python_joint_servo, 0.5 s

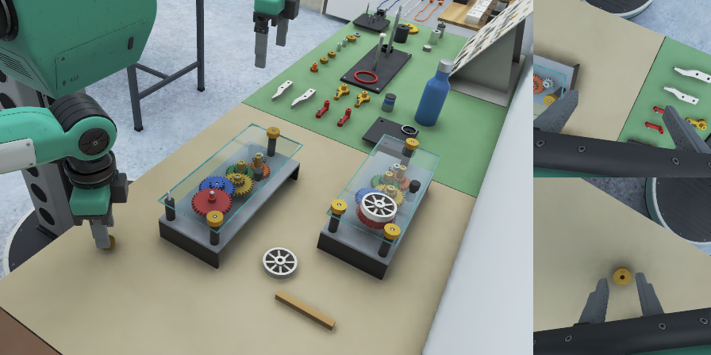R joints 88 65 -99 135 -97 83 31, 398 -266 41, -1 0 -100, -63 78 1, 35. L joints 100 51 -82 129 104 -98 -90, 422 194 202, 1 0 -100, -18 98 -1, 110. Torso joints 504. Base. Camera 843 -570 605, -35 67 -65, 85 52 9
right.servo_j([1.544, 1.139, -1.724, 2.356, -1.695, 1.457, 0.546])
right.gripper.move(0.035)
left.servo_j([1.744, 0.898, -1.426, 2.259, 1.817, -1.709, -1.576])
left.gripper.move(0.110)
torso.move(0.504)
base.move(0.000, 0.000, 0.000)

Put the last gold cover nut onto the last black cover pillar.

right.servo_j([1.495, 1.132, -1.747, 2.344, -1.757, 1.422, 0.550])
